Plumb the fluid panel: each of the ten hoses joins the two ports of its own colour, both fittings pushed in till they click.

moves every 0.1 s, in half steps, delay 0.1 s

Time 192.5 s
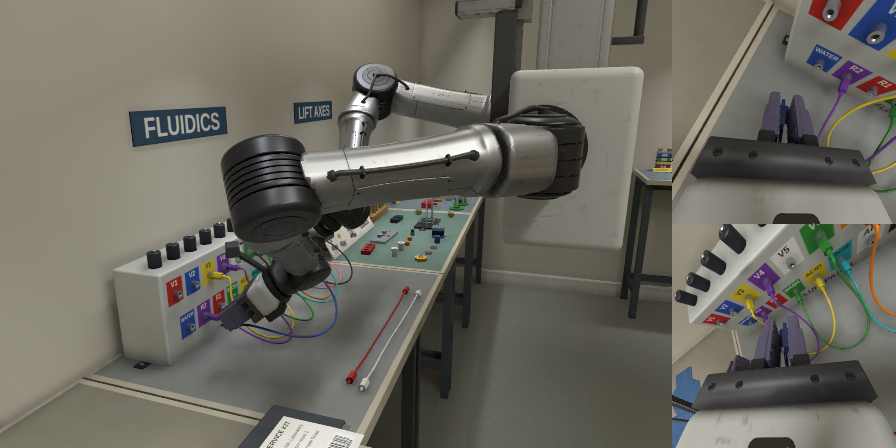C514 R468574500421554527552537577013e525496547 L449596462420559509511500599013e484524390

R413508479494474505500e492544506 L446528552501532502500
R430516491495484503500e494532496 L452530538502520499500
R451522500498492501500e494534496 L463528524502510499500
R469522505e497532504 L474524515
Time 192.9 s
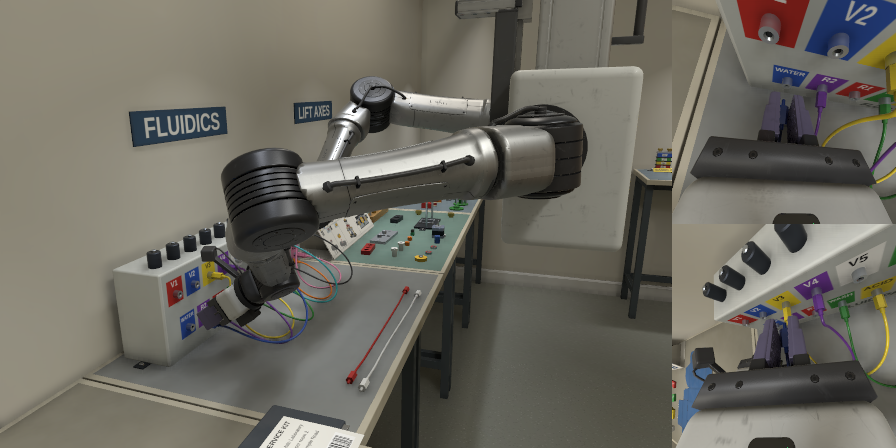C514 R449574495415552509534542584013e523503548 L437601473423557528534500594013e483527394

R486514507e499528512 L486512507
R496506505497500499500e499514507 L495506503
Re499504503
hold
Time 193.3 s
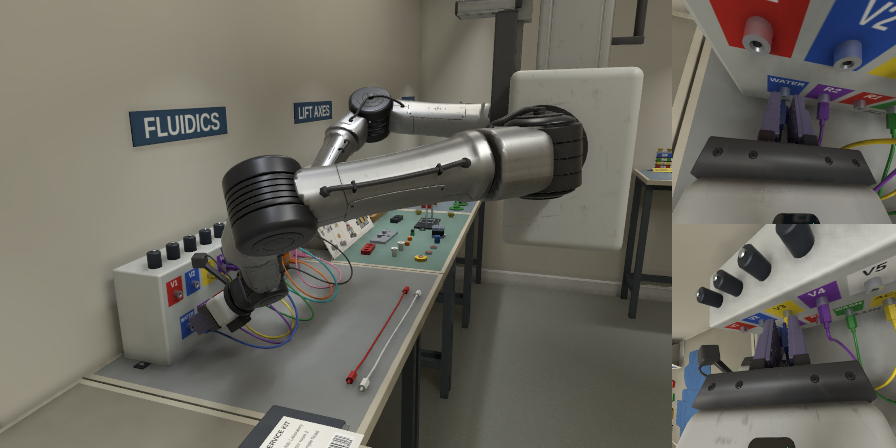C514 R445577496415552507533542585013e523508549 L433604475423557529536500593013e482529397

R500502500
L500500500
L496500502
L493500504
L487500505
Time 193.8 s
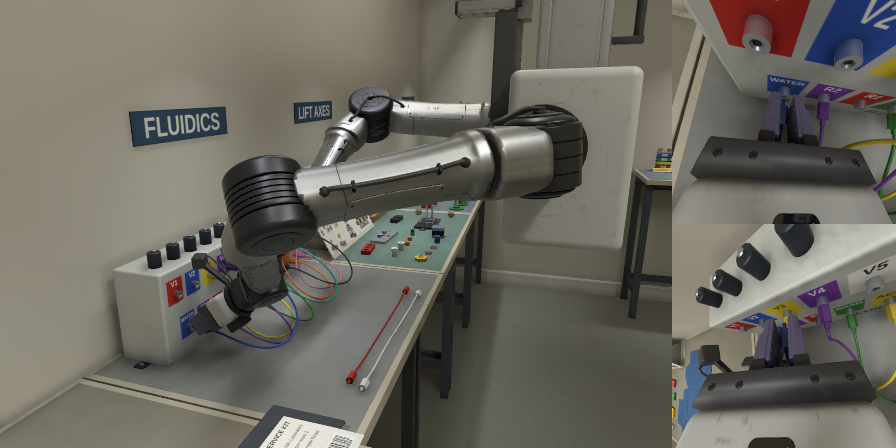C514 R445577496415552507533542584013e523509549 L433604475423557529536500593013e482529397

L482498505
L477496507501500502500
L469494509502500504500
L459490512503500505500
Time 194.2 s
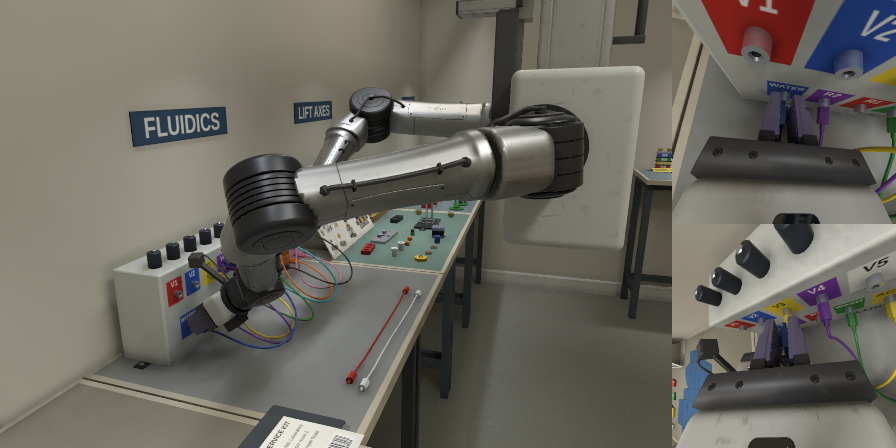C514 R446577495415552507533542584013e523509549 L432604475424558529536500593013e482529398

L451488514502500508500
L447486516503498510500
L453486513
L461488511504498507500
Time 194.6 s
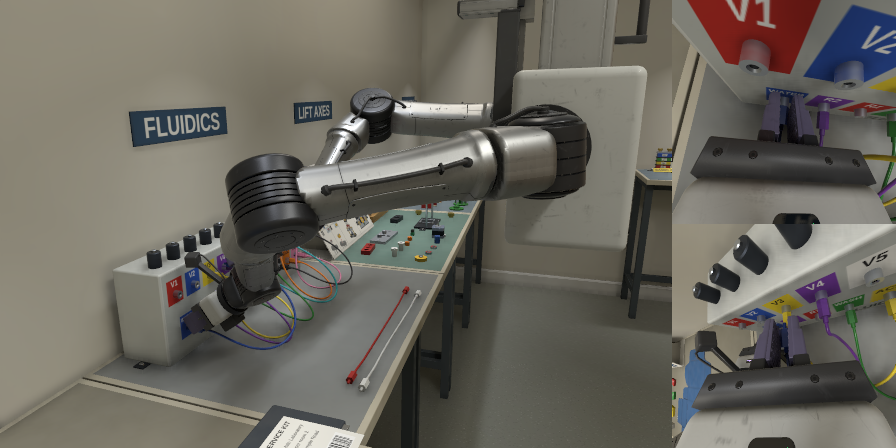C514 R447578495415553507533542584013e523509549 L430604476424558530536500593013e481528399

L479494506503498505500
L490498503502500504500
L500500500501500502500
L506502499
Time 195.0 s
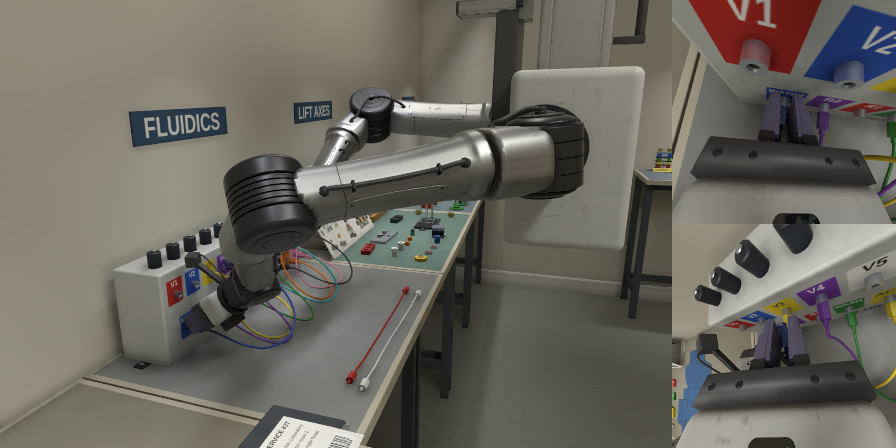C514 R445577495415552507533542584013e523509549 L430604476424558530536500593013e482529399

hold
L506502499500500500500
hold
hold
L502500499
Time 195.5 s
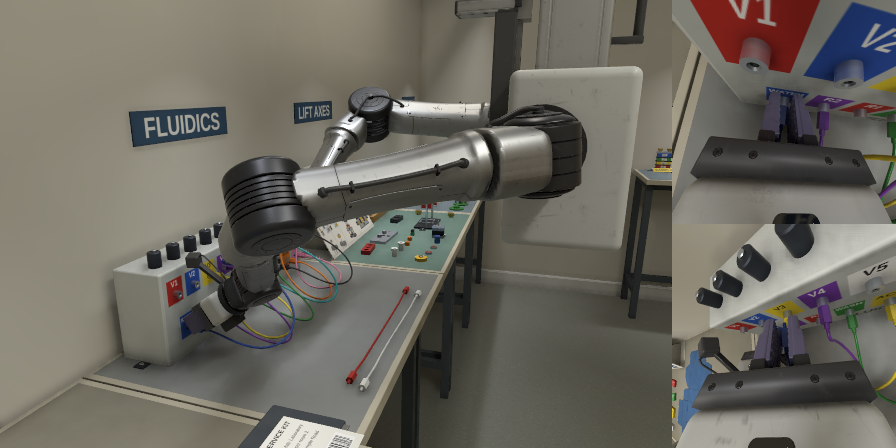C514 R445577496415552507533542584013e523509549 L430604476423557530536500593013e482529398

hold
hold
hold
L500500500
hold
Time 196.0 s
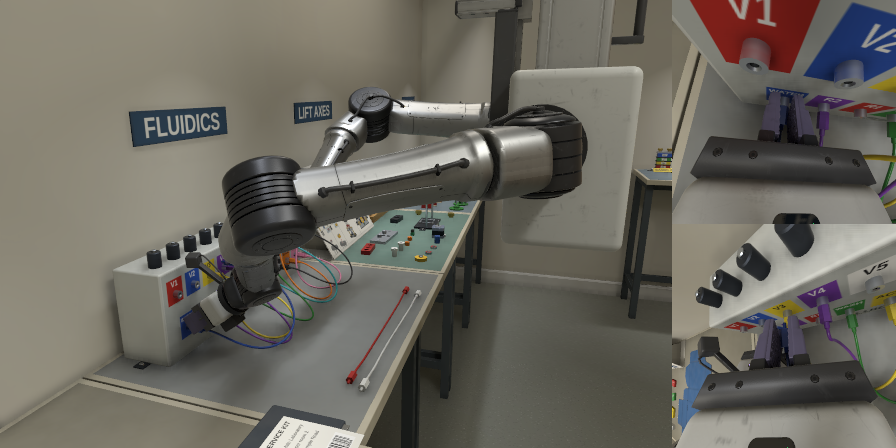C514 R445577496415552507533542584013e523509549 L430604476424557530536500593013e482529398

hold
hold
L500500500500500500510
L500500500500500500509
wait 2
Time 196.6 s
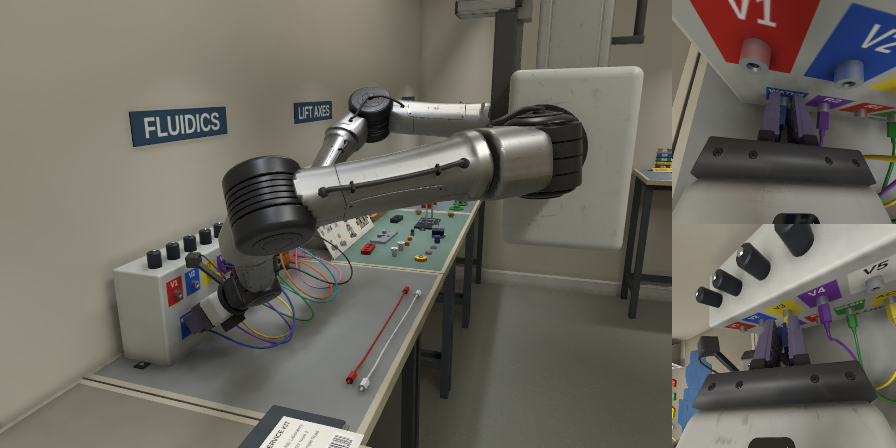C514 R445577496415552507533542584013e523509549 L430604476424557530536500593017e482529398

L504496498
L521484492
L537466485
L549448482
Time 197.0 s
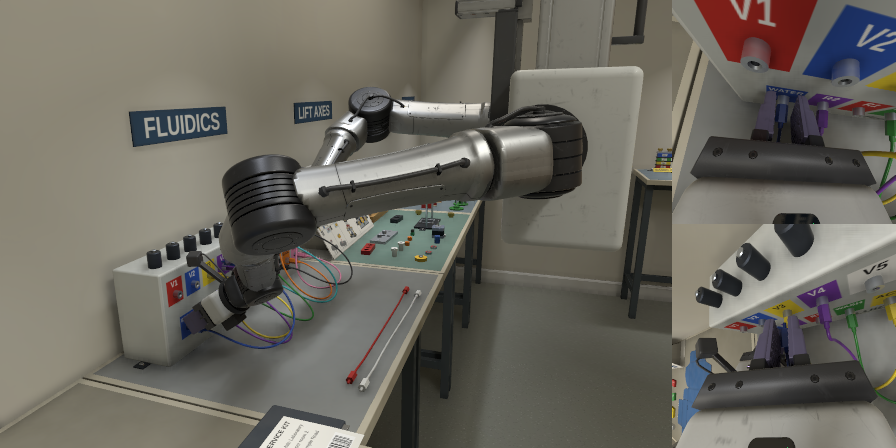C514 R445577496415552507533542584013e523509549 L432603475424557530536500593022e482528397

L550432479
L548424480
L545422482
R499500498 L537424476
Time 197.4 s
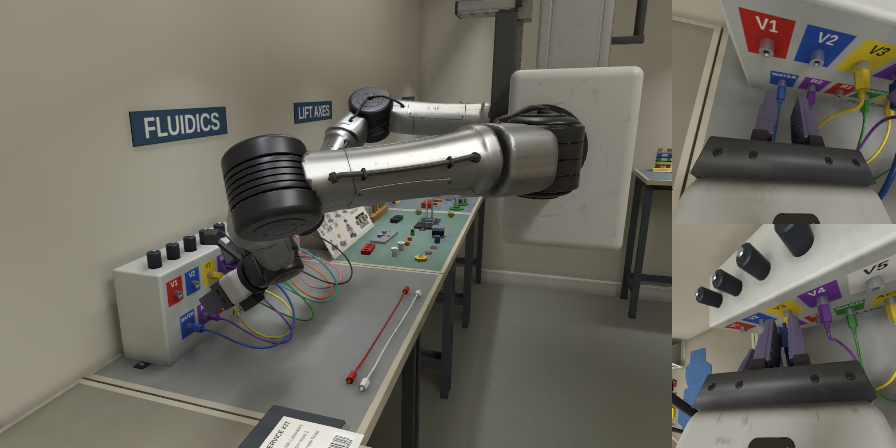C514 R445577496415552507533542584013e523509549 L442590471424557530536500593022e484521388

R495500489 L527432468e521456453
R481502463e492520466 L510452454
R469506439e489542452 L495474442
R470512437e491554451 L484490425e542508425
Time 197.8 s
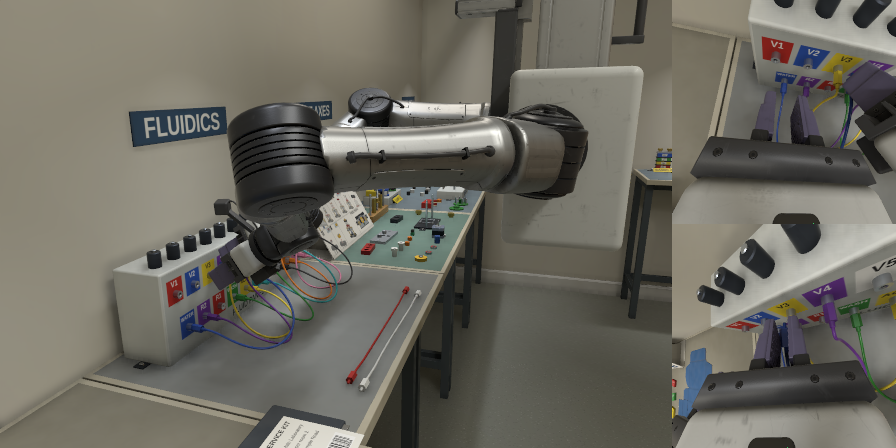C514 R444577493415552507533542584013e522510547 L448576465424557530536500593022e489513379

R476518449501500502500e495552460 L484494425e547516424
R480532470e497560472 L491498451
R479542486e501556479 L496500484
R482528500e499534485
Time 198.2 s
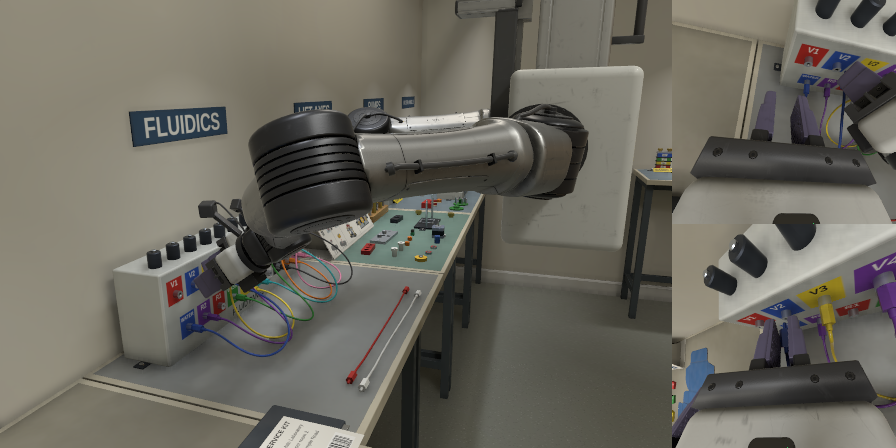C514 R438581482415552507533542585013e521521538 L445575451424558529536500593022e497515365

R483506506e501506493
R484500508
R483496511501500502500
R476494515
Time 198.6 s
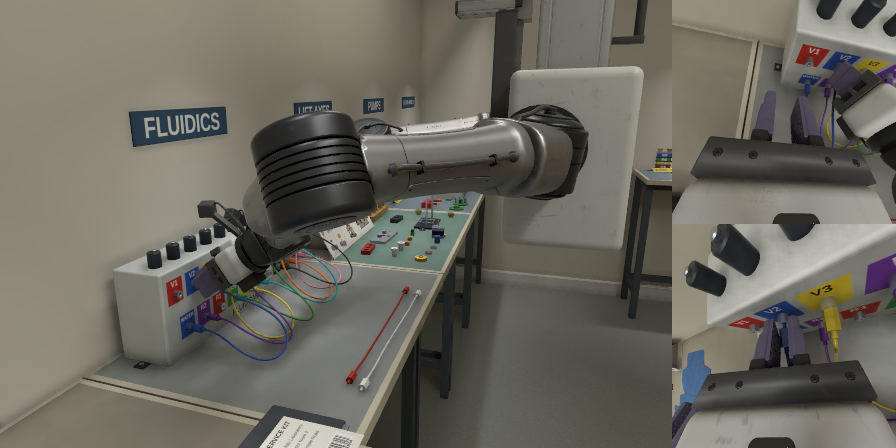C514 R435585482415552507533542585013e521525536 L445575452424557530536500593022e497515365

R468492521503500505500
R462488526
R456486529502504508500e503514501
R458486528e505520504
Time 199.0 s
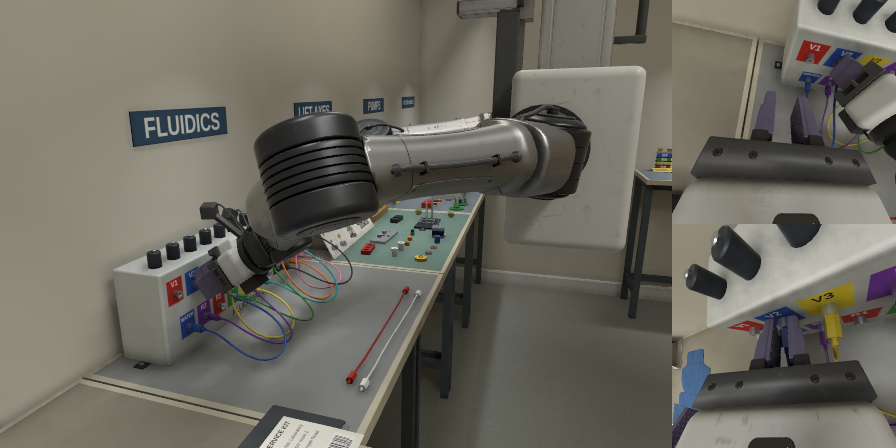C514 R434584483415552505531542585013e521525536 L446575451424558529536500593022e497515365

R462486526e500524500
R475492517504504507500
R488496508502504504500
R498500501
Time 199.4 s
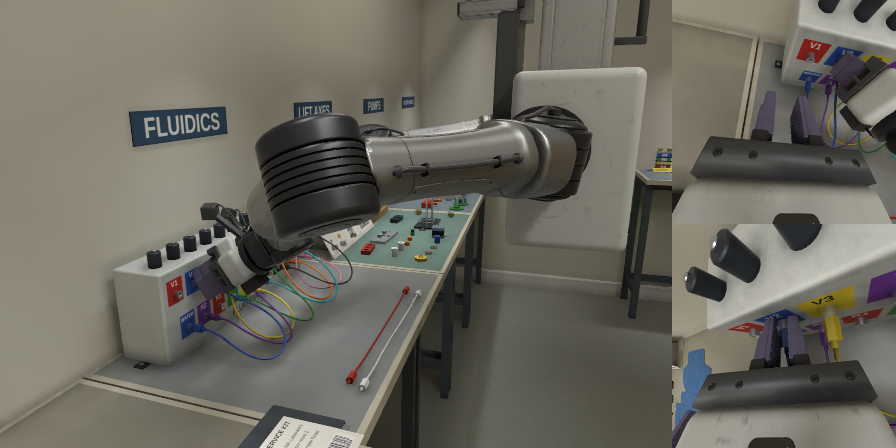C514 R433584483415552505531542585013e521528538 L446575451424558529536500593022e497515365

R505502497501504502500
hold
hold
R506502499
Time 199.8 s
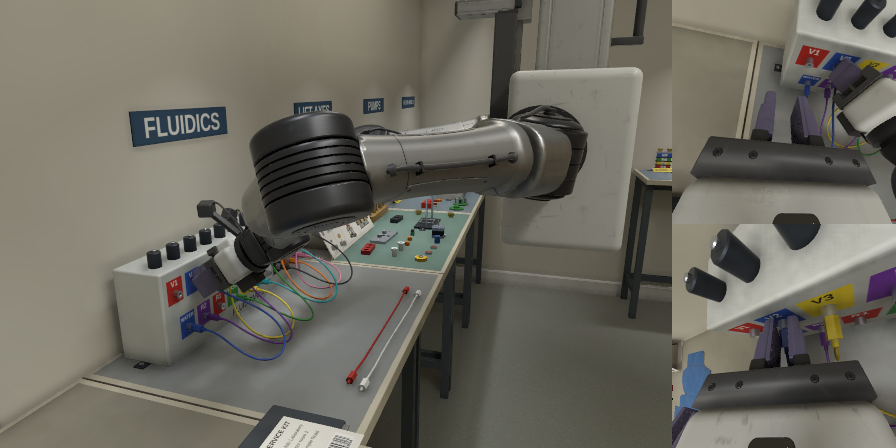C514 R433584483415552507532542585013e521529537 L445575452424557530536500593022e497515365

hold
R502500499
hold
hold
hold
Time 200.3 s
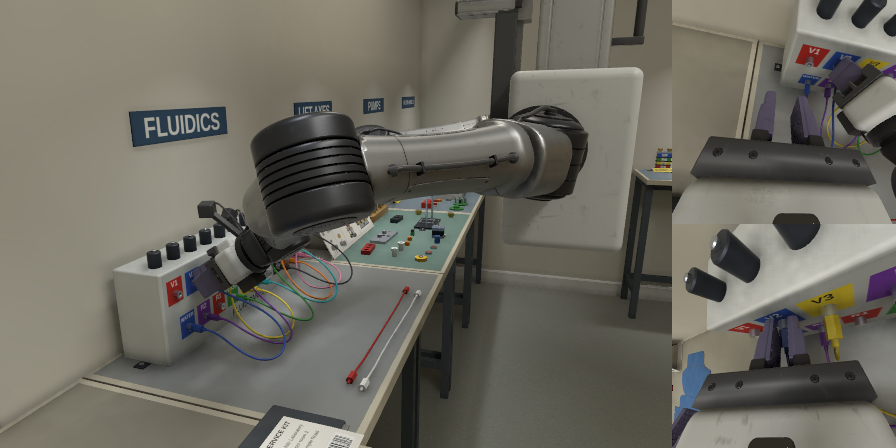C514 R433584483415552507532542585013e521529537 L445575452424557530536500593022e497515365

R502500499500500500510
R502500499500500500509
hold
hold
R503498501
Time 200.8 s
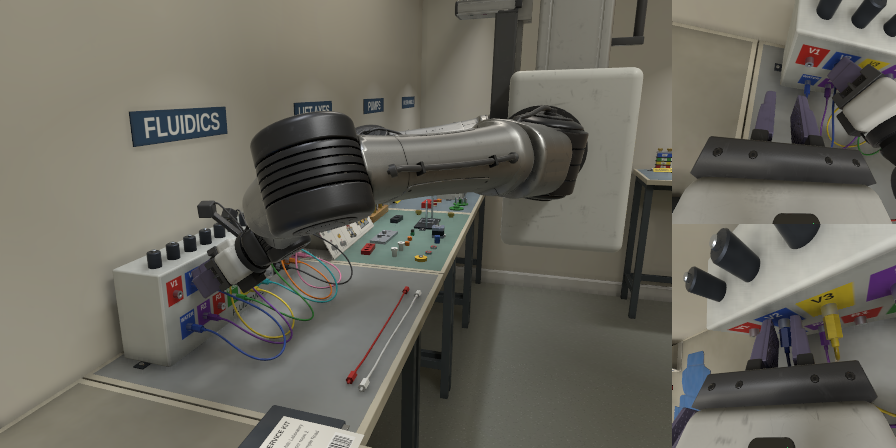C514 R434585483415552507532542585023e521529537 L445575452424557530536500593022e497515365

R523486502500502500500 L502496499500498500500
R552470500500504500500 L505492497500496500500
R580460511502510499500 L512494492500490500500
R599460526504518498500 L518500486500482500500
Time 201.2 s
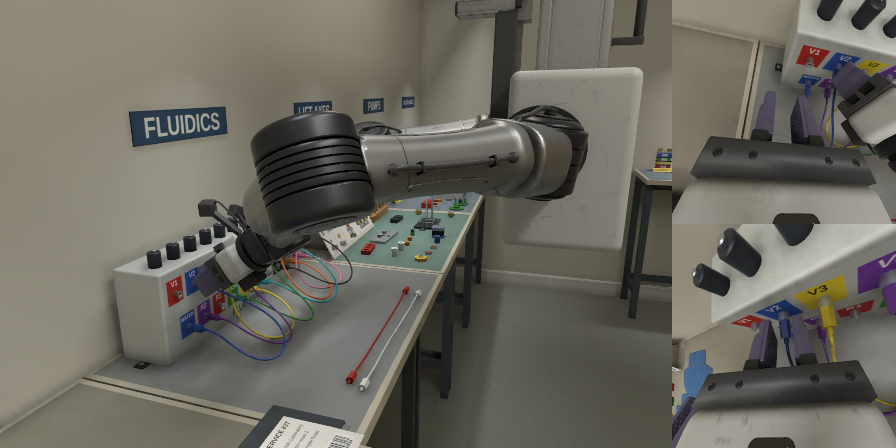C514 R439582483415552508534542584022e521526541 L446574451423557529535500594022e497515365

R609468543505528497500 L528510481499472498500
R610480554506536495500e505472536 L536516479499464498500
R611492563508540494500e507480532 L542520476500460500500
R609500568508542494500e506494529 L544522475500458500500
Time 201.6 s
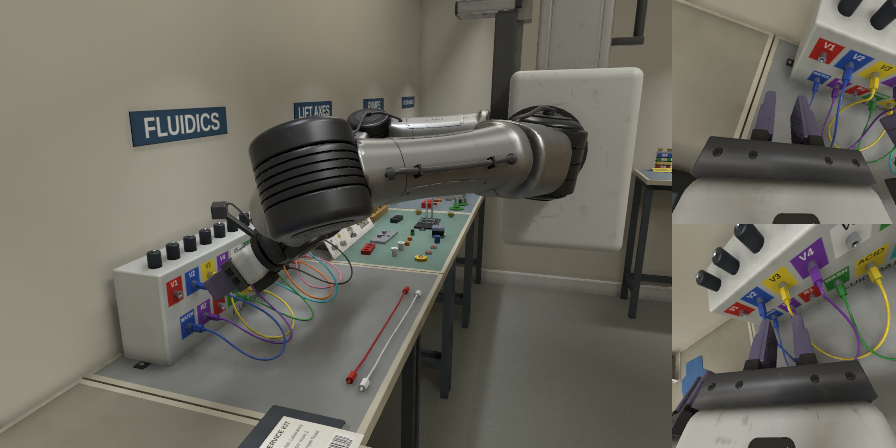C514 R460575490419553524548539578022e523519550 L451575448420558514517500598022e496516366

R608508575509544491500e506506529 L548524475500458500500
R606512576510546488500e506500524 L549524477500458500500
R605518579509546487500e505474509 L552526478499456498500
R604522580509546487514e502446499 L553526480499454498514
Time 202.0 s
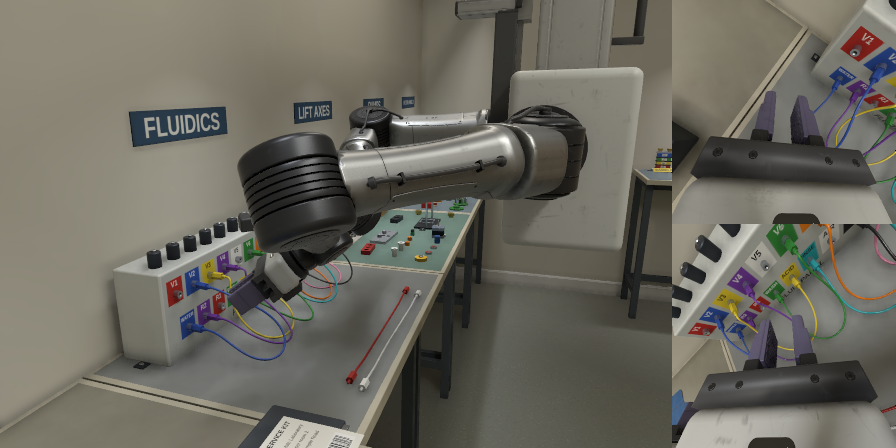C514 R482576504433555549571531563022e524518556 L461580443419558491488499599022e492521372

R602526581508546485500e502438490 L556528483499454498500
R604526580508548485500e502434481 L560528485500454500500
R604528580505548484500e504456495 L563526491500454500500e472514564
R602532581504548482500e506482512 L563528492499454498500e461474592
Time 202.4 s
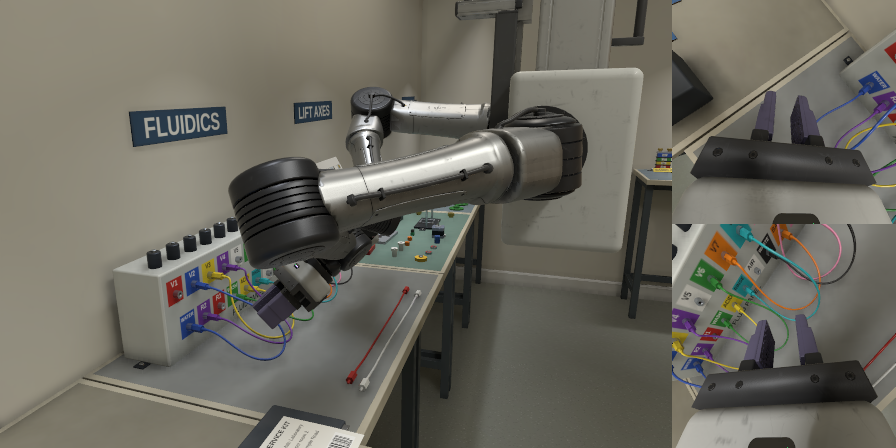C514 R503581521457557570590521539034e525507555 L472585439427559465457499590022e488528381

R601536579504550482500e507502528 L564526499499452498500e459452613
R602538576503550483500e510520542 L569528503500450500500e466470614
R603544569501552484500 L579532509500448500500e478496606
R603550564502552486500 L586536519500448500500e487518603
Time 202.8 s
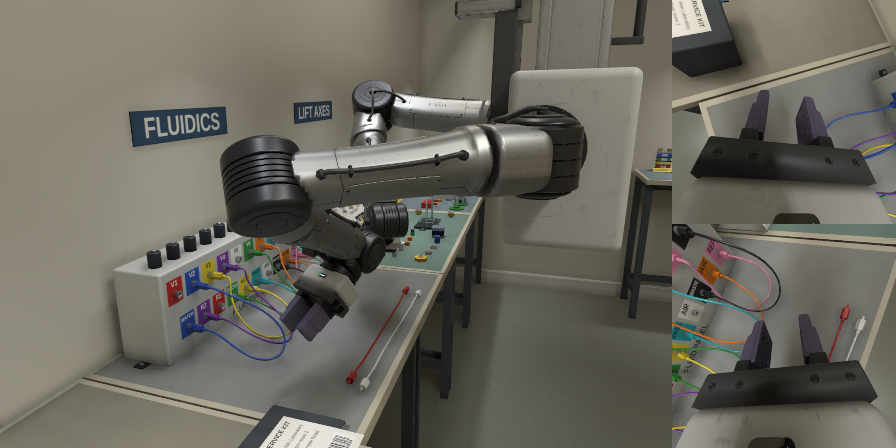C514 R523587536488558580599510507036e526506560 L486591438442559443430499571036e480523401

R589556551501548488500 L582542528497452499500e493530596
R574558539500542491500 L571546529497458499500e499528590
R553560525499530494500 L554550522499468498500e503526572
R535556516500520496500e515560526 L534550514500478500500e505526549
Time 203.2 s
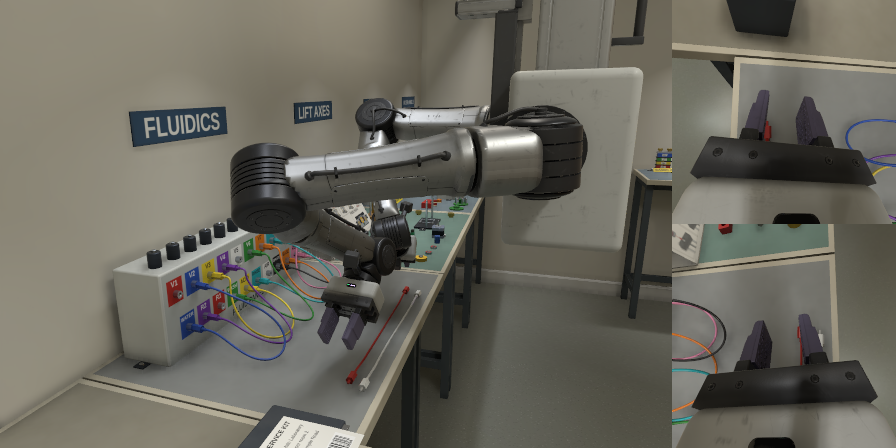C514 R541598547520558579597502474036e530517571 L502599443463557427411500545036e479528421

R519546506e512550519 L519544506
R508534503500504500500 L508532503500496500500
R501520502 L503518501
L498506501
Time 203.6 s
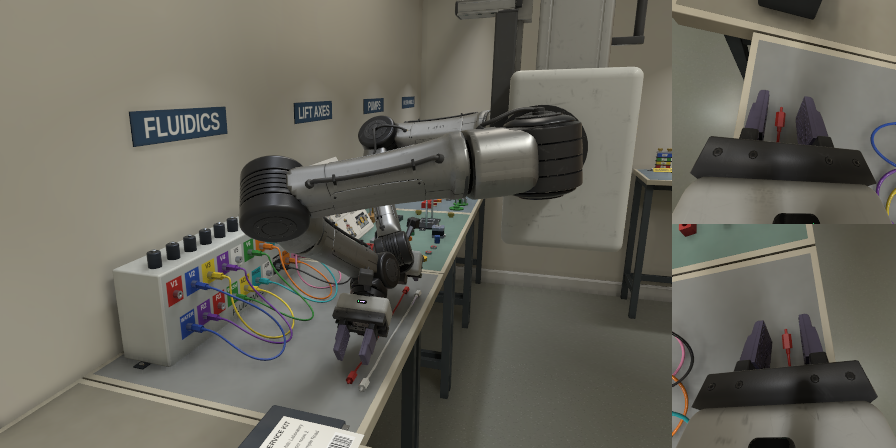C514 R547608550529557577594500465036e532527575 L507608445471557423407500535036e480534428

hold
hold
R497508499500502500486 L496510502502498499486
R496520500 L496520505
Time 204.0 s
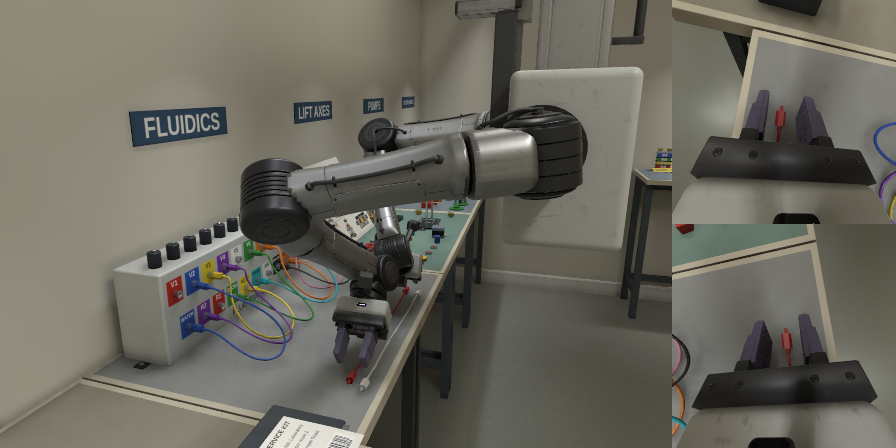C514 R546609550529557577594500465036e532528575 L507609445471557423406500535036e480534428

R498528501 L496530505
R500530500 L499532503
R500524500 L500526500
R498516501 L500518500
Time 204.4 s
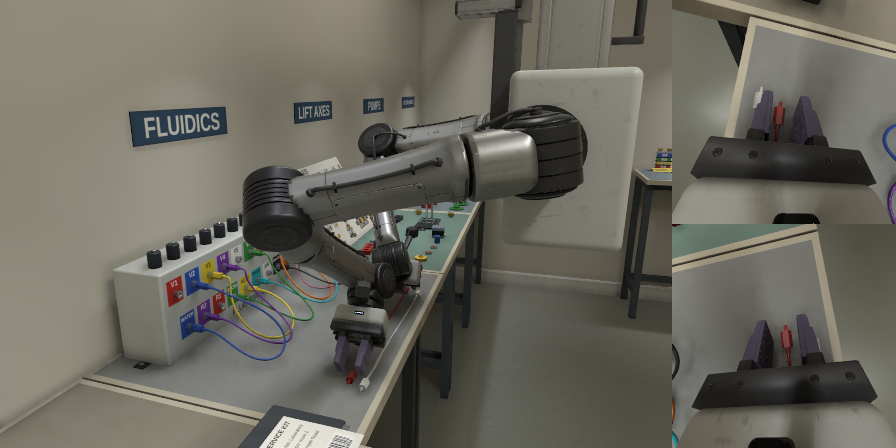C514 R546614550530557577593500464027e532531574 L506614446472558423406500534023e481538429

R500508500
L500504500
hold
R500500500500500500478 L500502500500500500478
hold
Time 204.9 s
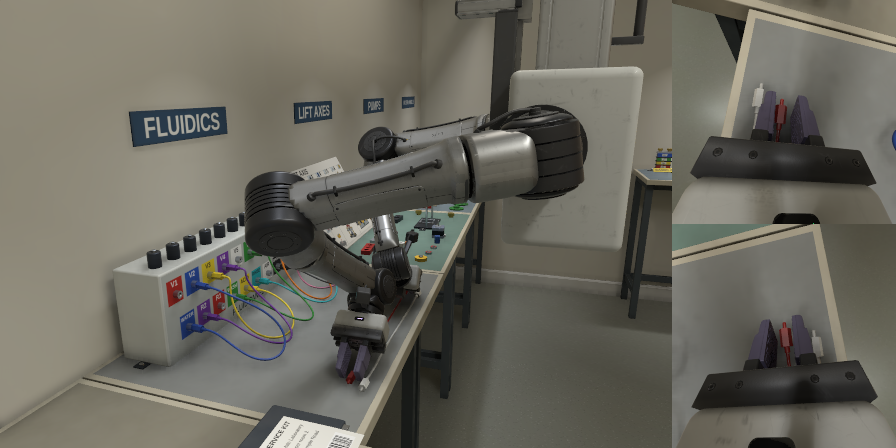C514 R546616550530557577593500464022e532533573 L506616446472557423406500535022e481539430

hold
hold
hold
hold
hold
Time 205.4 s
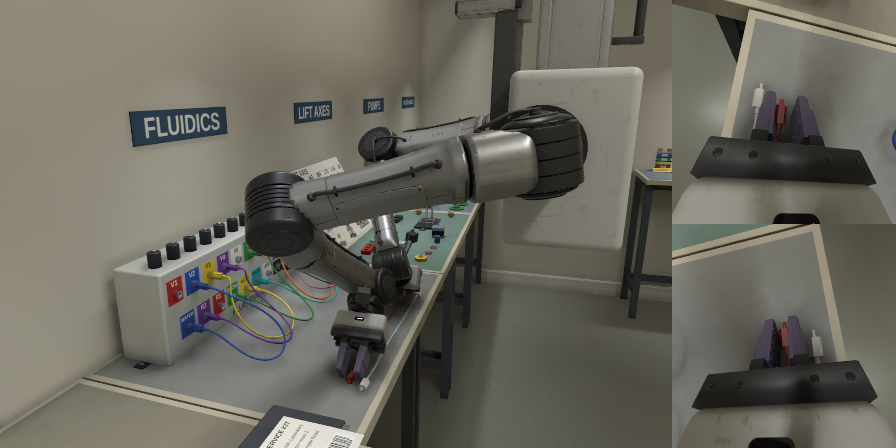C514 R546616550530557577593500464013e532533573 L506616446472557423406500535022e481539430

hold
hold
hold
hold
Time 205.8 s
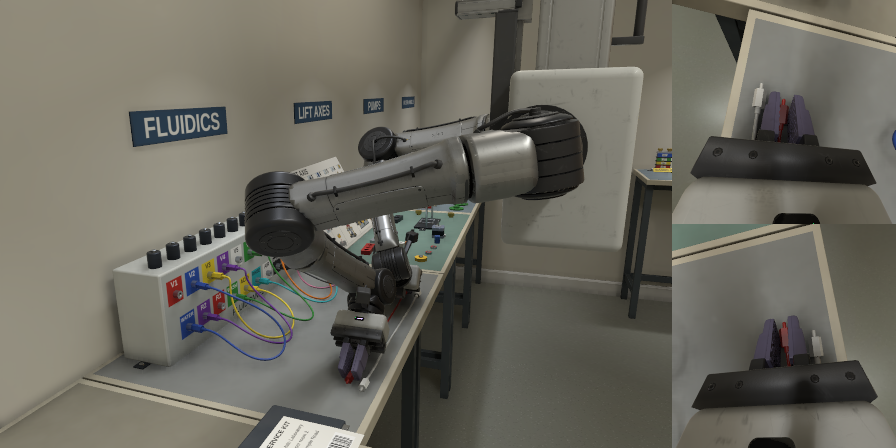C514 R546616550530557577593500464013e532533573 L506616446472557423406500535013e481539430

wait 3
R501502502
hold
hold
R495470503498496501500 L494472501502506499500
R483438502498486501500 L487438502504514498500
R458412501496470500500 L469410505505530497500
R436406497494454501500 L453402508507544496500
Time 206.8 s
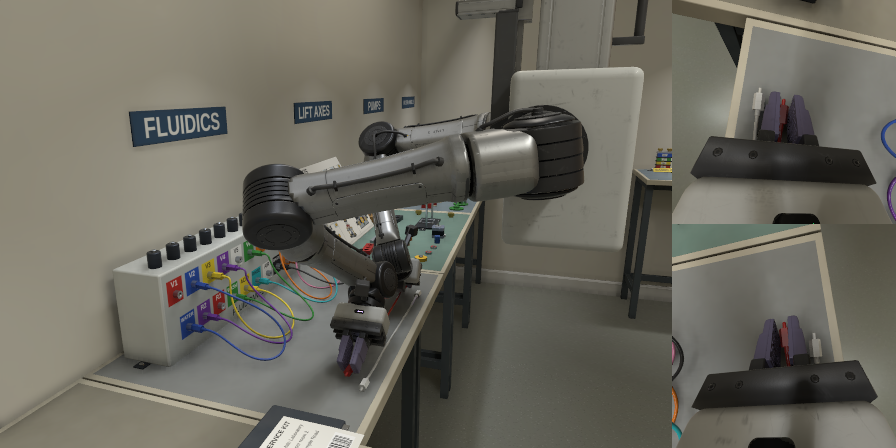C514 R545610550526558577595500468013e532528575 L505610446469559425408500539013e480534428

R416410485494446501500 L441406508504554495500
R405420472496442500500e489406465 L434416507503556496500e501394466
R398432458497444499500 L428430503502554499500e506400459
R392440447498448501500 L425438502502552499500e512406449
